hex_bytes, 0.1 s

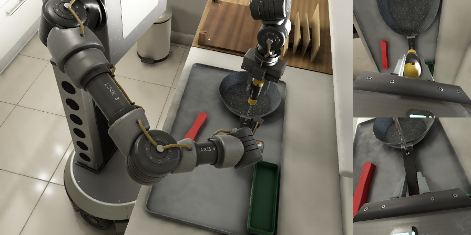R 266 903 684, 18 68 71, 97 0 -24, 27. L 284 739 754, 1 100 0, 85 -1 -52, 33. Base. Camera 941, 5 76 65, 100 -6 0

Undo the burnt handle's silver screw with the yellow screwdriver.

800800800800800800FF980080080080680A52BCA9800800800
